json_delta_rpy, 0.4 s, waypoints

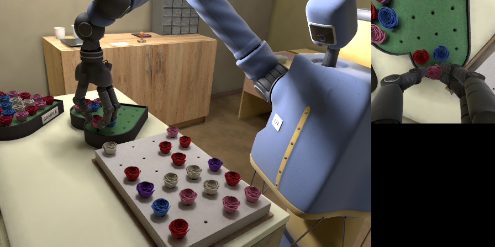R 755 -100 858, -1 1 -100, -77 63 1, 29, tips 0 -25 176, 15 26 178, -15 26 178. Base. Camera 750 730 1256, -28 -85 -44, -96 28 8

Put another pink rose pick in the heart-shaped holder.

{"arm": {"position": {"x": 0.1, "y": 0.7, "z": -11.0}, "rotation": {"roll": 0.2, "pitch": 0.3, "yaw": 0.4}, "grip": 0.09, "thumb": {"thumb_x": 0.0, "thumb_y": 7.8, "thumb_z": -2.7}, "index": {"index_x": 0.0, "index_y": -5.1, "index_z": -1.3}, "middle": {"middle_x": 0.0, "middle_y": -6.4, "middle_z": -1.7}}, "base": {"forward": -0.2, "left": 0.2, "turn_left": 0.1}}
